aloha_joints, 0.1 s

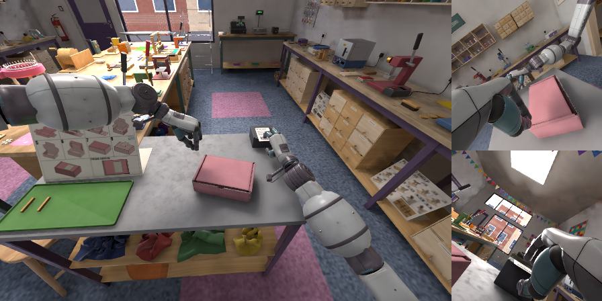R joints 36 31 -22 105 -20 -22 53, 826 -203 84, 80 14 -59, 58 9 81, 46, tips 21 25 153, 29 92 155, 6 91 154. L joints 120 48 -111 93 141 -47 -70, 720 127 155, 0 -19 -98, -3 98 -19, 0, tips 19 -52 152, 25 -64 155, 9 -56 78. Torso joints 483. Base. Head 0 42. Camera 198 0 603, 74 0 -67, 0 -100 0
[2.095, 0.842, -1.943, 1.619, 2.455, -0.819, -1.219, 0.00, 0.019, -0.052, 0.152, 0.025, -0.064, 0.155, 0.009, -0.056, 0.078, 0.636, 0.549, -0.392, 1.833, -0.351, -0.385, 0.933, 0.38, 0.021, 0.025, 0.153, 0.029, 0.092, 0.155, 0.006, 0.091, 0.154, 0.483, 0.000, 0.000, 0.000, 0.000, 0.733]

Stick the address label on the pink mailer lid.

[2.099, 0.838, -1.948, 1.618, 2.448, -0.819, -1.213, 0.00, 0.026, -0.082, 0.139, 0.032, -0.031, 0.138, 0.009, -0.056, 0.078, 0.662, 0.536, -0.399, 1.792, -0.349, -0.370, 0.928, 0.28, 0.021, 0.033, 0.153, 0.030, 0.087, 0.155, 0.006, 0.086, 0.154, 0.483, 0.000, 0.000, 0.000, -0.001, 0.733]
